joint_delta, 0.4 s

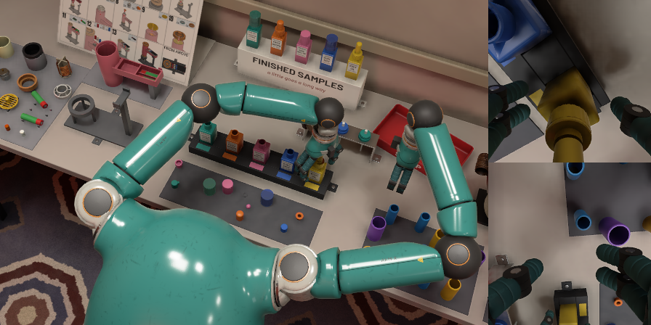R joints 137 102 -79 105 111 -106 -141, 456 -383 179, -1 1 -100, -100 6 1, 47, tips 0 -33 145, 12 31 147, -12 31 147. L joints 144 13 -91 62 -66 84 38, 481 -179 67, -1 0 -100, 78 -63 -1, 73, tips 0 46 146, 12 -44 147, -12 -44 147. Torso joints 282. Base. Camera -477 -301 1520, 52 18 -84, 35 -94 2

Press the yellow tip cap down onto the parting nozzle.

R499499499498499501498501t500500500i500501500m500501500 L476494487509484475506513t500506500i500493500m500493500 B500500500
